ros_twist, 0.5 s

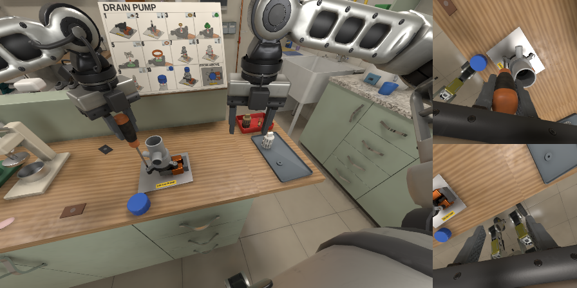R 353 -197 252, 0 0 -100, -40 -91 0, 68. L 474 90 233, 2 1 -100, 59 -81 0, 29. Base. Head -20 44. Camera 117 -28 469, 68 -25 -69, -34 -94 0

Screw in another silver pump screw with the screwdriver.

right_twist: {linear: {x: 0.000, y: 0.000, z: 0.000}, angular: {x: 0.00, y: 0.00, z: 0.00}}
right_gripper: {position: 0.068}
left_twist: {linear: {x: 0.000, y: 0.001, z: 0.002}, angular: {x: 0.02, y: -0.01, z: 0.02}}
left_gripper: {position: 0.000}
cmd_vel: {linear: {x: 0.000, y: 0.000}, angular: {z: 0.000}}
head: {pan: 0.00, tilt: 0.00}
